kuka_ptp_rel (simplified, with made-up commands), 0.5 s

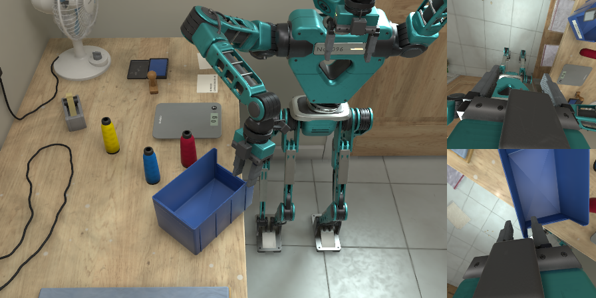R joints -45 140 43 93 -72 75 -95, 515 -299 147, 18 -19 -97, -72 -69 0, 40. L joints 154 7 -102 83 -32 94 -110, 299 -37 364, 9 -3 -100, -4 -100 3, 91. Torso joints 158. Camera 1315 -357 1075, -69 0 -72, 1 100 0

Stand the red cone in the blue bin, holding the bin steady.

R: PTP_REL {A1 12.92, A2 -14.56, A3 -1.18, A4 5.30, A5 3.06, A6 13.78, A7 1.26}
R: GRIP(58.5)
L: PTP_REL {A1 -2.41, A2 -4.13, A3 -2.52, A4 7.76, A5 -15.70, A6 -23.28, A7 0.02}
L: GRIP(72.2)
